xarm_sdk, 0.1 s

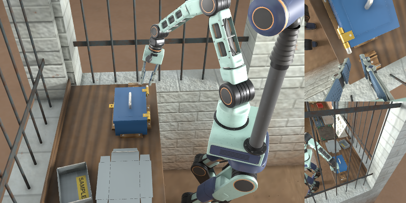R 478 -198 112, 20 16 -97, 95 21 23, 30. Base. Camera 44 1088 1186, 22 -71 -67, -96 -30 -1
arm.set_servo_cartesian([478.5, -198.2, 111.9, 166.9, -6.2, 103.7])
arm.set_gripper_position(182)
base.move(0.0, 0.0, 0.0)

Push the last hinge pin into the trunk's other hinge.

arm.set_servo_cartesian([483.4, -206.8, 110.9, 167.6, -6.2, 95.1])
base.move(0.1, 0.1, 0.0)
